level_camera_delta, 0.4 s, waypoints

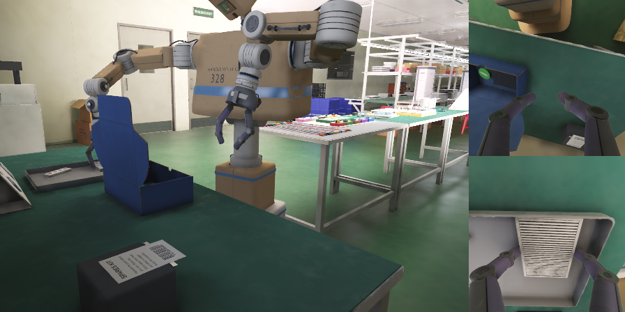R -517 337 1300, 14 97 -18, 79 0 62, 84, tips 0 -50 146, 0 51 147. L -11 166 882, -28 96 -10, 81 17 -56, 34, tips 0 25 146, 0 -25 147. Base. Camera 1159, 0 23 97, 100 -1 0

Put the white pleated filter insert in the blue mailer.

R501502499500500500484t500506501i500484500 L500500500i500500500 B500500500
